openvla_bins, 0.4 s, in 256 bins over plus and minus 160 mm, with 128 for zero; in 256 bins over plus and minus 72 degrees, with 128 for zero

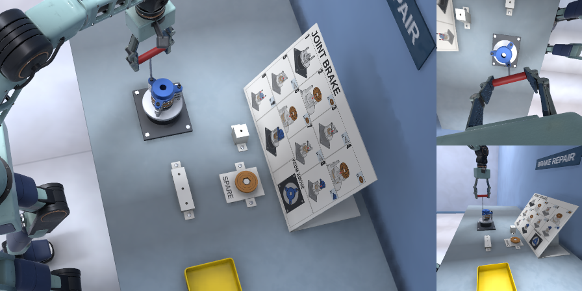R -160 -215 1576, -9 42 90, -80 51 -32, 78. Base. Camera 2384, 9 -43 -90

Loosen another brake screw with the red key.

129 128 128 121 166 210 126 128 128 128
